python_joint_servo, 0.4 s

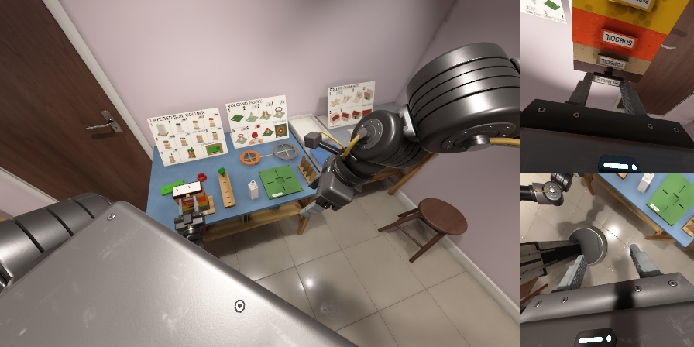R joints 108 9 -86 122 -68 12 -66, 373 34 482, -3 33 -94, 100 8 0, 74. L joints -26 5 0 91 53 23 23, 322 501 181, 69 70 19, -71 70 0, 49. Torso joints 928. Base. Head 28 50. Camera 118 36 839, 57 30 -77, 47 -88 0
right.servo_j([1.887, 0.165, -1.499, 2.130, -1.181, 0.206, -1.150])
right.gripper.move(0.074)
left.servo_j([-0.448, 0.087, -0.002, 1.595, 0.929, 0.406, 0.393])
left.gripper.move(0.049)
torso.move(0.928)
base.move(0.000, 0.000, 0.000)
head.move(0.487, 0.871)

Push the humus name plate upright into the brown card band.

left.servo_j([-0.416, 0.109, 0.015, 1.571, 0.912, 0.384, 0.402])
left.gripper.move(0.048)
